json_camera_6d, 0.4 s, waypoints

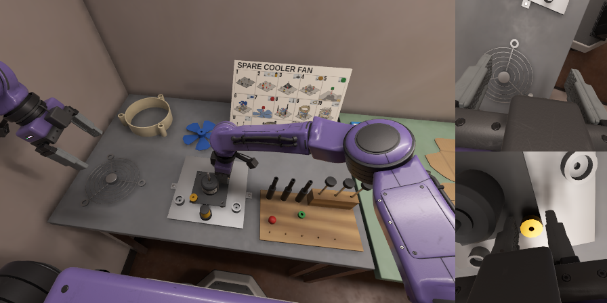R -6 84 729, 0 59 81, 22 -79 57, 36. L -348 -9 511, 38 54 75, 3 80 -59, 94. Base. Head 8 54. Camera 681, 0 -59 -81
{"right": {"position": [-0.006, 0.084, 0.729], "rotation": [-0.976, -0.178, 0.128, 0.219, -0.791, 0.571], "gripper": 0.036}, "left": {"position": [-0.348, -0.009, 0.511], "rotation": [0.926, -0.249, -0.284, 0.035, 0.805, -0.593], "gripper": 0.094}, "base": [0.000, 0.000, 0.000], "head": [0.134, 0.942]}

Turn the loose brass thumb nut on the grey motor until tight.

{"right": {"position": [-0.006, 0.083, 0.729], "rotation": [-0.701, 0.576, -0.421, -0.713, -0.568, 0.410], "gripper": 0.036}, "left": {"position": [-0.347, -0.009, 0.511], "rotation": [0.928, -0.255, -0.272, 0.047, 0.804, -0.592], "gripper": 0.094}, "base": [0.000, 0.000, 0.000], "head": [0.129, 0.942]}
